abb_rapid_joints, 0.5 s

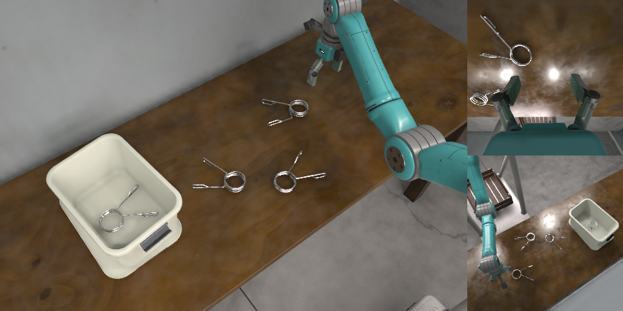R joints 15 45 70 1 -114 -16, 1001 -186 118, 2 0 -100, 3 -100 0, 88. Camera 432 550 961, 47 -34 -81, -59 -81 0
MoveAbsJ [15.1,45.0,69.9,0.5,-113.9,-16.4], vmax, fine, tool0;
g_MoveTo 87.9;

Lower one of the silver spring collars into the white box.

MoveAbsJ [12.9,37.9,78.4,5.2,-111.2,-29.9], vmax, fine, tool0;
g_MoveTo 82.0;
